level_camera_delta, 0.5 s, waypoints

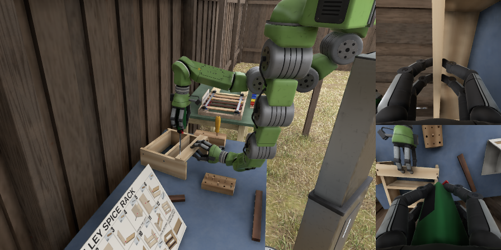R -20 491 1026, -3 100 -1, -38 -3 -93, 18, tips 20 -16 144, 18 18 145, -18 18 146, -18 -18 145. L 52 684 1140, -88 0 48, 0 100 0, 8, tips 18 10 145, 18 -14 146, -18 -14 146, -18 10 145. Base. Camera 790, 1 43 90, 100 -3 0

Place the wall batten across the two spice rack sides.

R499499501500500500485t499529483i501458472m501459476r501540477 L498498498500500500492t500472483i500546466m500545466r500459469 B500500500
